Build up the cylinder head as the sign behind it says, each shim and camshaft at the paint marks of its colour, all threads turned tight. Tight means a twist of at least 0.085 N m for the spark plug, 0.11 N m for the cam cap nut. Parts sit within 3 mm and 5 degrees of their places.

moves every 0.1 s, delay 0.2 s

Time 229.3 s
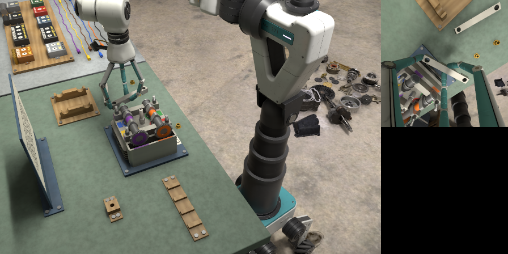C542 R451669472500600500573500568050t500434698i513507698m488505698e457606560

R516460462500519500500
R515479468500514500500
R511497477
R507506487
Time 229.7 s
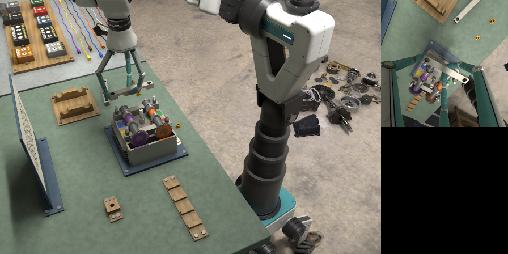C542 R456654460500600500587500549050t500434698i513507698m488505698e450599546

hold
hold
hold
hold
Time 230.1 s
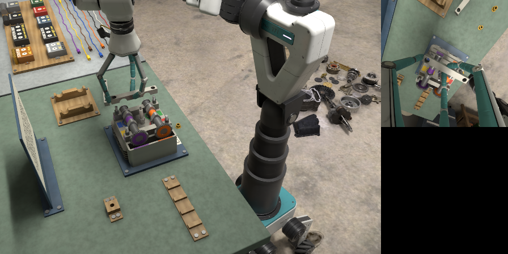C542 R458654454500600501590500543050t500434698i513507698m488505698e448598540

R501501500500500499500
R501505500501499498500
R502508500
R502511500
R502511500
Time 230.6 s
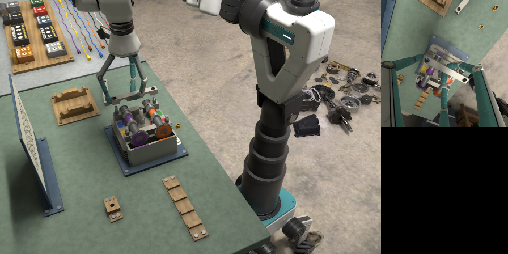C542 R458655454501600501590499543050t500434698i513507698m488505698e448599540

R501512500
R501511500
R502510499
hold
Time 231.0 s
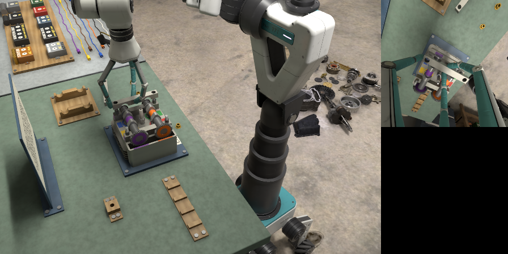C542 R458659454502600501590498544050t500434698i513507698m488505698e448600540

R502502500
hold
hold
hold
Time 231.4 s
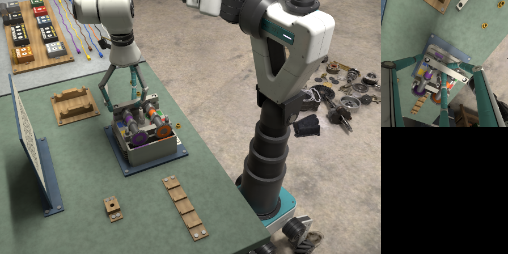C542 R458662454502600501590498544050t500434698i513507698m488505698e448602540

hold
R502501499
R502503499
R502505499
R501506499
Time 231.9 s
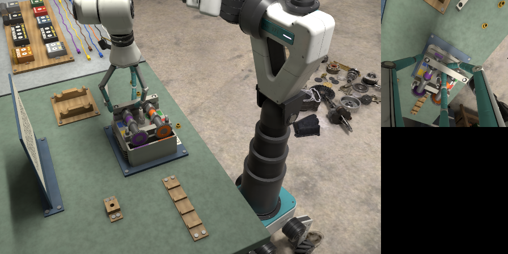C542 R458662454502600501590498544050t500434698i513507698m488505698e448602540

R502505500
hold
hold
hold
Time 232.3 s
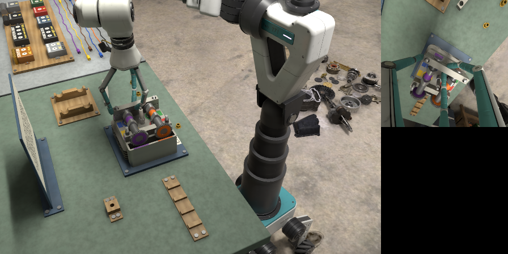C542 R458664454502600501590498544050t500434698i513506698m488505698e448603540

R501500500
R501501500
hold
hold
Rt500486499i509505500m489506500
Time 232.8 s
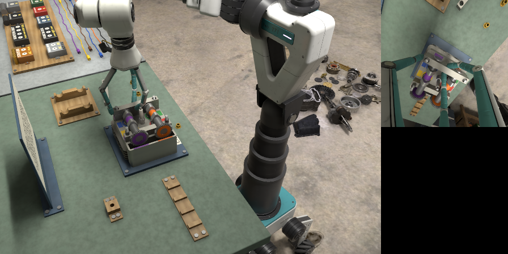C542 R458664454502600501590498544050t500434698i513507698m487505698e448603540

Rt500482498i510506499m491505499
Rt500477496m491505498
R502499499t500490499i508505500m493505500
Rt500503502i501501502m498503502
